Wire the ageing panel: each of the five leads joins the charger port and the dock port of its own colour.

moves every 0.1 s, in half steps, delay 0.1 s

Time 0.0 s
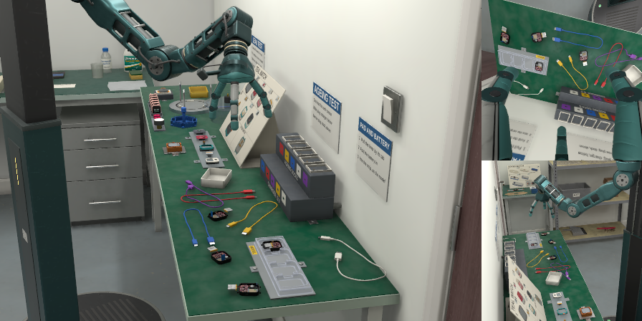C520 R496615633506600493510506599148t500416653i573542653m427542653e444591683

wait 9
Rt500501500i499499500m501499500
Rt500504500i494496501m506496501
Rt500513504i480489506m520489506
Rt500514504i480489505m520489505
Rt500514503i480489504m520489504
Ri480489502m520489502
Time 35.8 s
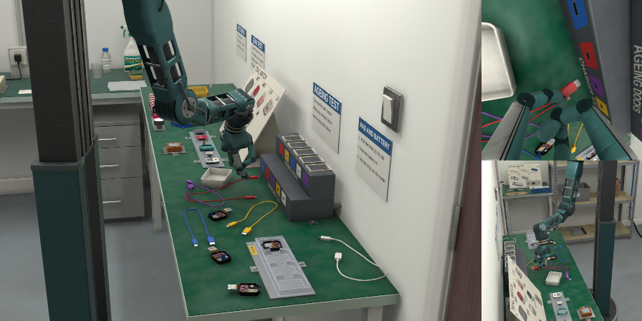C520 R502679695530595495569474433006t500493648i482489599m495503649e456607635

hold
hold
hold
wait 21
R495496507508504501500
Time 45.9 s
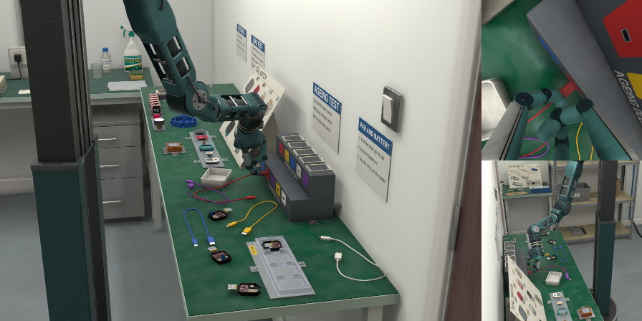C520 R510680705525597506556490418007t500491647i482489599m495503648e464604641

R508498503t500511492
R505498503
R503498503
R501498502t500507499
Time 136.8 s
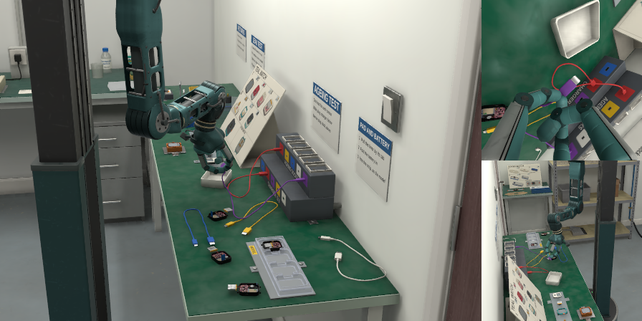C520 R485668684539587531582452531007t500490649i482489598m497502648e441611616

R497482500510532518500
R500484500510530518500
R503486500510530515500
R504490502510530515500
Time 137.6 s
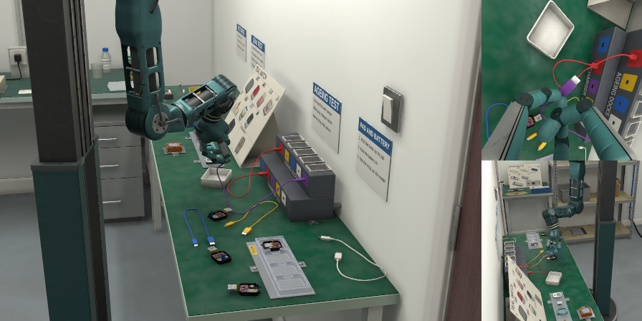C520 R485662684530591527595474482007t500490649i482489598m497502648e441611616

R515506502509532516500
R515508502509532516500
R515510502509530516500
R517512501507530518500
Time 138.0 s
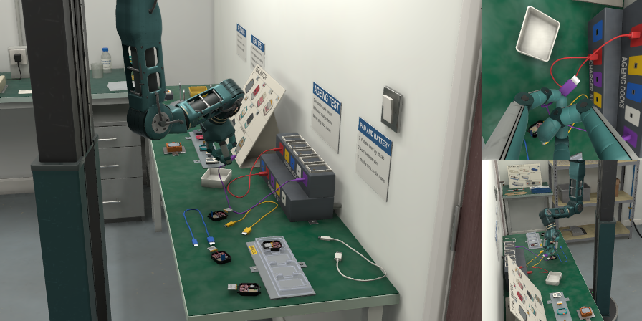C520 R488663684525593527590487459007t500490649i482489598m497502648e442611616

R520514501507530518500
R521518503507532518500
R521522503509532516500
R523524502509530516500
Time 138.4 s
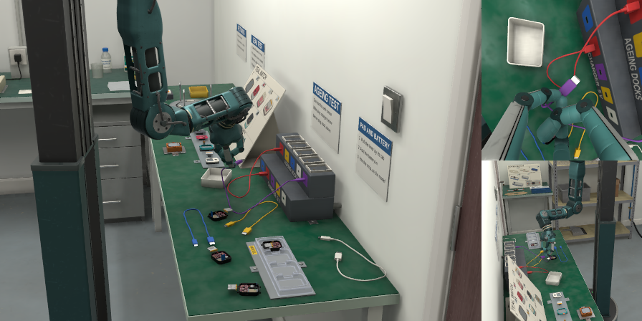C520 R492667685519594527579502439006t500490649i482489598m497502648e443611617

R525526502507530518500
R525528502506530516500
R527530503505528515500
R528532505506524513500
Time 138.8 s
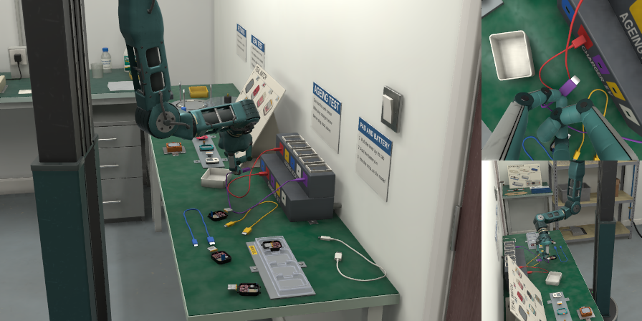C520 R497672685513595528562515423006t500490649i482489598m497502648e446611619

R528532505505520512500
R527528503504516510500
R524524503502512506500
R521520503501510504500
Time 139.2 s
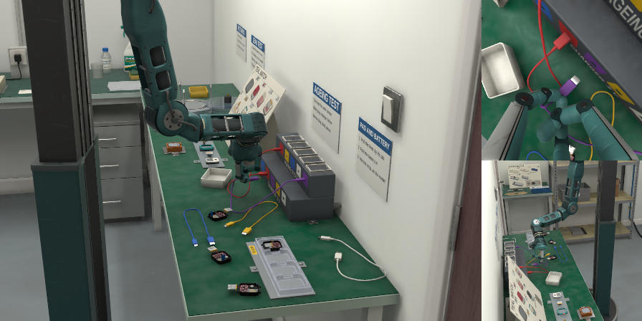C520 R503679686508595530548523415006t500490649i482489598m497502648e452610622

R520510504
R518502503
R513500502
hold
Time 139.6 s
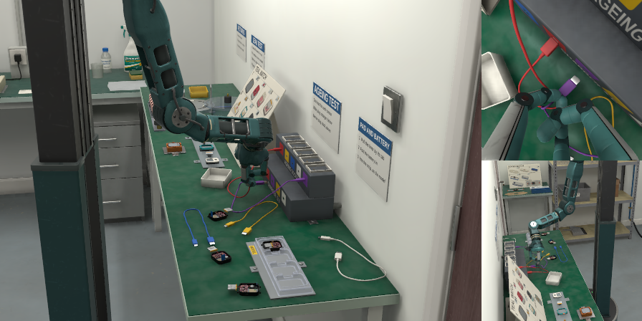C520 R507682687508595530543524413006t500490649i482489598m497502648e456609624

hold
hold
hold
R503500500506500500500
R508500501513500502500
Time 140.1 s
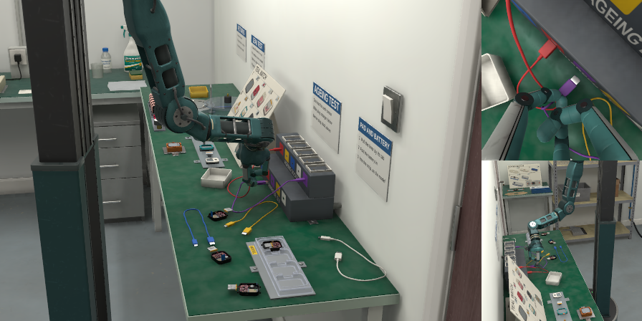C520 R508682687508595531543524413006t500490649i482489598m497502648e457609624

R511500501514500504500
R510500502510500502500
R507500502506500500500
R504500502
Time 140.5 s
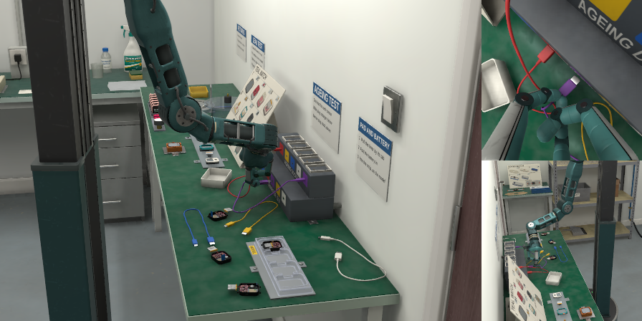C520 R510682688506592538543532416006t500490649i482489598m497502648e459609624

R504500502
R507500502
R507500502
R507500502
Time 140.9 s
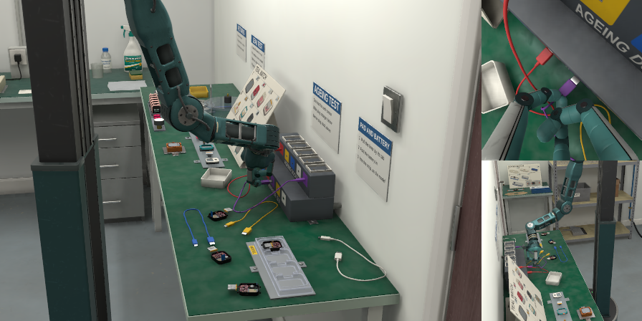C520 R511682688506592539543533416007t500490649i482489598m497502648e460608624

R507498502
R508498501
hold
R507500502
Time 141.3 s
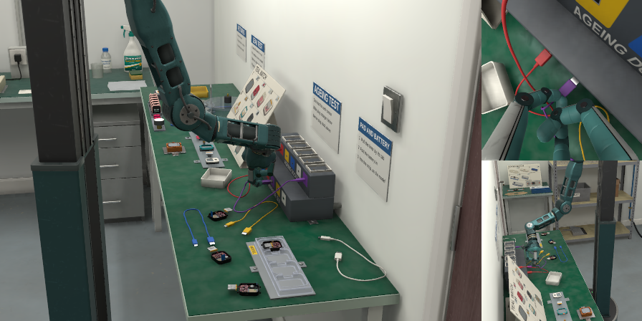C520 R512682688506592539543533416007t500490649i482489598m497502648e461608625

hold
hold
R508498501
R513496502
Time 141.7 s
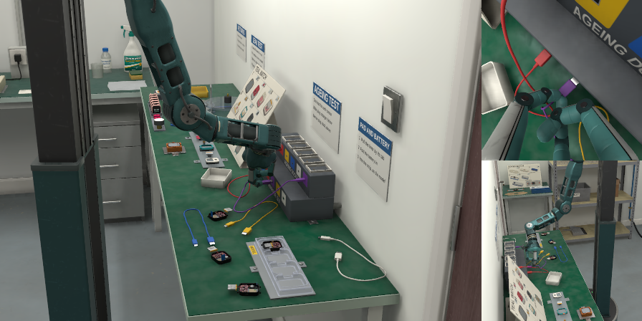C520 R512682688506592539543533416007t500490649i482489598m497502648e462608625

R514496504
R515498503
R518496503
R520496504
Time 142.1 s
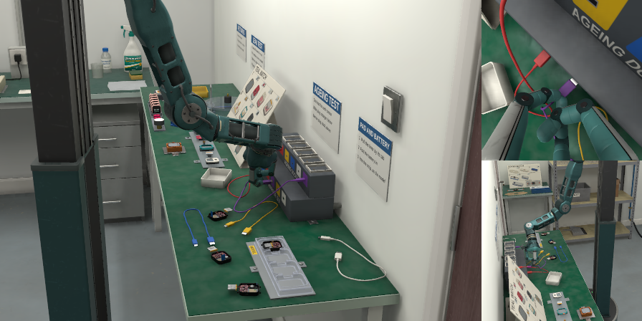C520 R512682688505592539543533416007t500490649i482489598m496502648e463607625

R522496504
R524496506
R525494505
R525494505
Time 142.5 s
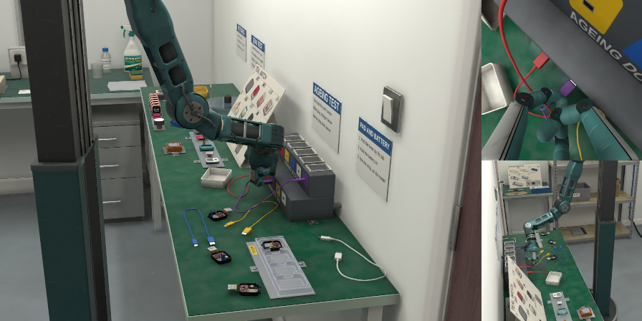C520 R513681688505592539543533416007t500490649i482489598m496502648e464607626

hold
hold
R525496505
R527496506
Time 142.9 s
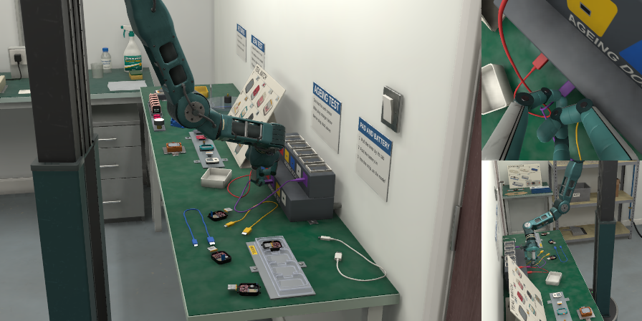C520 R514681688504592538543533416007t500490649i482489598m496502648e465607626

R529496506
R532494507
R535494507
R538494507
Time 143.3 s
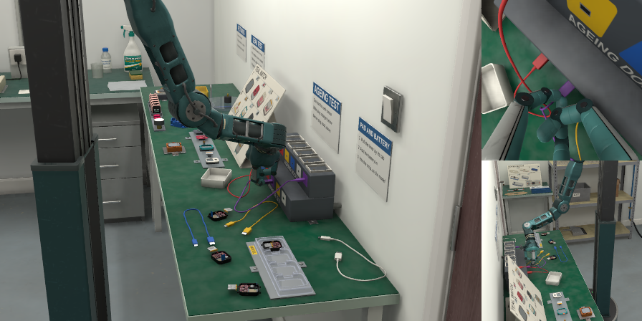C520 R514681688503592538543533416007t500490649i482489598m496502648e466606627

hold
hold
R529496506
R522496504
